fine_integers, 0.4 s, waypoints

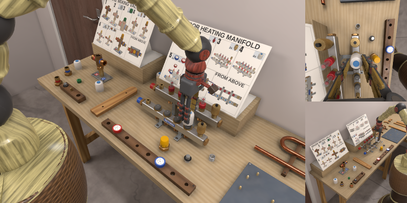R 450 -440 145, 0 0 -100, -93 36 0, 41. Base. Camera -201 -558 760, 70 29 -65, 38 -92 0
44965,-43953,14498,-17789,25851,43,4106,0,0,0

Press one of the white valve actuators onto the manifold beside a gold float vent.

44895,-44320,13374,-17798,25881,-25,3182,-5,7,-1
